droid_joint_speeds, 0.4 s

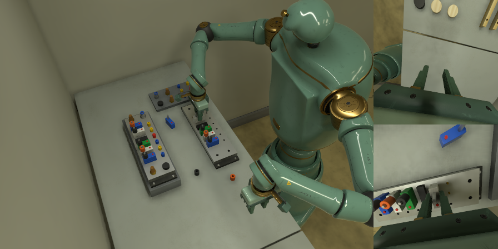R joints 88 41 -93 110 109 -100 94, 451 -167 871, 0 0 -100, 11 -99 0, 19. L joints 78 73 -61 116 132 -125 2, 424 367 982, 0 0 -100, 99 11 0, 36. Torso joints 291. Camera 722 759 1920, -15 -64 -75, -96 28 -5

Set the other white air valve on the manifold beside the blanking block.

[-0.02, 0.00, 0.00, -0.01, -0.02, 0.01, -0.01, 1.00, 0.00, 0.00, 0.00, 0.00, 0.00, 0.00, 0.00, 0.67, 0.000]
